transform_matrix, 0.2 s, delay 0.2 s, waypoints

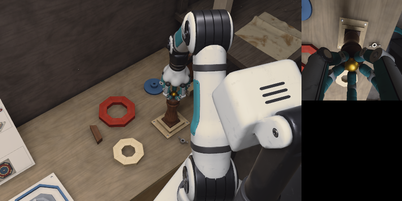R 402 -384 206, 0 0 -100, -51 86 0, 28, tips 0 -22 147, 20 -7 146, 13 18 147, -13 18 147, -21 -7 147. Base. Camera -62 455 1311, 36 -52 -77, -80 -59 3
matrix: -0.861 -0.509 0.001 0.402 -0.509 0.861 0.001 -0.384 -0.001 0.000 -1.000 0.206; gripper: 0.028; thumb: 0.000 -0.022 0.147; index: 0.020 -0.007 0.146; middle: 0.013 0.018 0.147; ring: -0.013 0.018 0.147; little: -0.021 -0.007 0.147
base: 0.000 0.000 0.000

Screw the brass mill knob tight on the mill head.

matrix: -0.851 -0.524 -0.001 0.403 -0.525 0.851 0.002 -0.384 0.000 0.002 -1.000 0.206; gripper: 0.007; thumb: 0.000 -0.016 0.147; index: 0.015 -0.005 0.146; middle: 0.008 0.011 0.147; ring: -0.010 0.014 0.147; little: -0.016 -0.005 0.147
